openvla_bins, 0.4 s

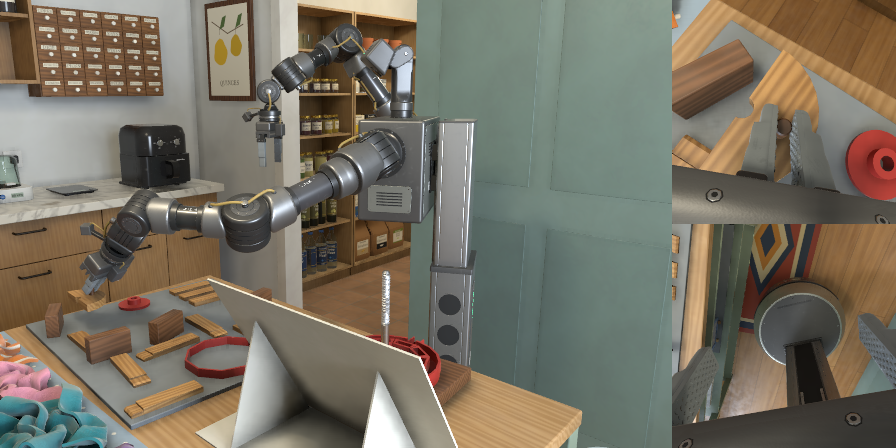R -203 -197 1785, 0 97 22, 28 -22 94, 110. L -594 153 1397, -61 66 45, 43 -20 88, 12. Base. Camera 563, 0 -97 -22

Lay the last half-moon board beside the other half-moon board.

128 128 128 128 128 128 255 128 64 113 128 128 128 0 128 128 128
